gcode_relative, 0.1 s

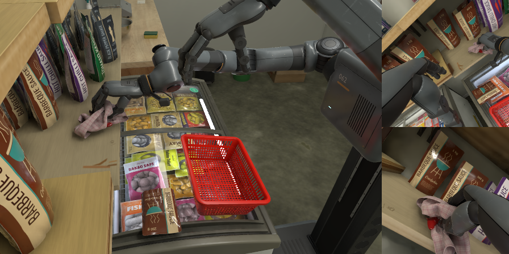R 853 -89 1172, 62 8 -78, 78 -2 62, 1, tips 17 38 123, 24 56 125, 6 55 126, -13 48 121. L 591 130 1400, 0 0 -100, -100 0 0, 96, tips 17 13 122, 29 -106 123, 6 -107 125, -18 -107 121. Camera 731 603 1637, -15 -78 -61, -98 19 1

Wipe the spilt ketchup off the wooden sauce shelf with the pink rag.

T1 G91 G1 X1.9 Y2.4 Z0.0 A0.0 B0.0 C0.0 S0.0
